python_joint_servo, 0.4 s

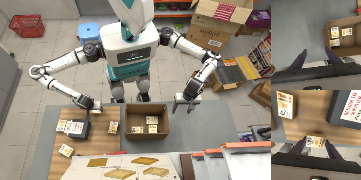R joints 85 82 -98 129 90 -84 66, 283 -323 70, -16 6 -99, -33 -94 0, 79. L joints 90 40 -72 96 87 -102 39, 506 186 231, 13 -4 -99, -29 -96 0, 80. Torso joints 361. Base. Camera 733 -180 1124, -44 14 -89, 29 96 1
right.servo_j([1.482, 1.432, -1.705, 2.260, 1.579, -1.471, 1.155])
right.gripper.move(0.079)
left.servo_j([1.575, 0.691, -1.251, 1.680, 1.519, -1.785, 0.676])
left.gripper.move(0.080)
torso.move(0.361)
base.move(0.000, 0.000, 0.000)

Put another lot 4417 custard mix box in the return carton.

right.servo_j([1.631, 1.242, -1.578, 2.141, 1.802, -1.643, 1.234])
right.gripper.move(0.077)
left.servo_j([1.573, 0.692, -1.252, 1.681, 1.518, -1.784, 0.676])
